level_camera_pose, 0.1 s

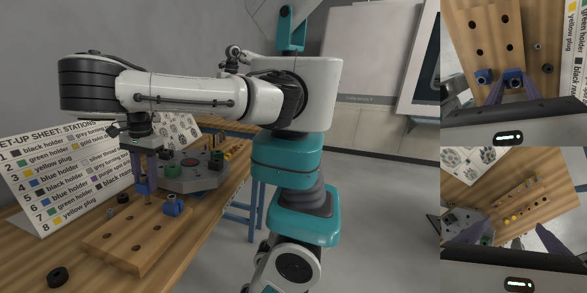R 40 205 1123, -8 100 -2, 90 8 44, 128. L -229 362 617, 0 100 0, -91 0 41, 46. Base. Camera 472, 1 35 94, 100 -2 0
R510551531492600498590508544128 L443591404500600500409500541046 B500500500

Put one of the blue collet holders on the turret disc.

L443584408500600500405500531036
